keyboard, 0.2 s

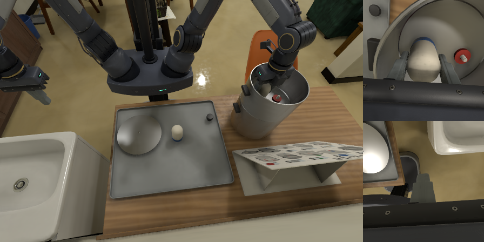R -448 444 338, 0 100 0, -99 0 -11, 0. L 315 497 427, 0 100 1, 97 -1 25, 49. Base. Camera 735, 1 86 51, 100 -1 0

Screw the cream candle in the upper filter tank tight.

L> e24 x7
